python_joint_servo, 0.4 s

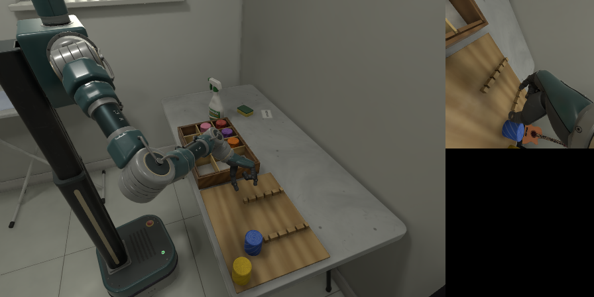R joints 10 63 -43 107 5 -71 56, 445 -403 142, -9 -46 -88, 97 -22 1, 39, tips 15 10 125, 15 84 126, 6 44 74, -10 40 66, -21 39 59. Torso joints 832. Base. Camera 47 -879 815, 41 66 -63, 85 -53 0
arm.servo_j([0.180, 1.102, -0.748, 1.873, 0.084, -1.237, 0.980])
arm.gripper.move(0.039)
arm.move_thumb(0.015, 0.010, 0.125)
arm.move_index(0.015, 0.084, 0.126)
arm.move_middle(0.006, 0.044, 0.074)
arm.move_ring(-0.010, 0.040, 0.066)
arm.move_little(-0.021, 0.039, 0.059)
torso.move(0.832)
base.move(0.000, 0.000, 0.000)

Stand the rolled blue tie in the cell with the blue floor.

arm.servo_j([0.048, 1.241, -0.663, 1.794, 0.175, -1.206, 1.161])
arm.move_index(0.015, 0.083, 0.126)
arm.move_little(-0.021, 0.039, 0.060)
